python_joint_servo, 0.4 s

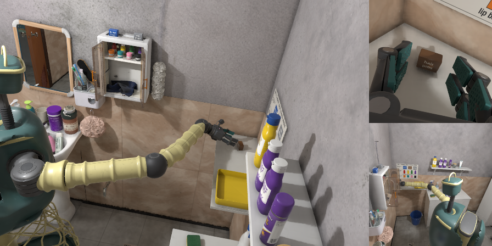R joints 95 27 79 58 34 56 80, 1172 -318 1075, 82 -39 -41, -43 -90 0, 65. Torso joints 630. Base. Camera 15 -1268 2110, 52 65 -55, 82 -57 11
arm.servo_j([1.655, 0.479, 1.375, 1.006, 0.599, 0.977, 1.389])
arm.gripper.move(0.065)
torso.move(0.630)
base.move(0.000, 0.000, 0.000)

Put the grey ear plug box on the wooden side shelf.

arm.servo_j([1.757, 0.600, 1.389, 1.278, 0.665, 1.003, 1.314])
arm.gripper.move(0.057)
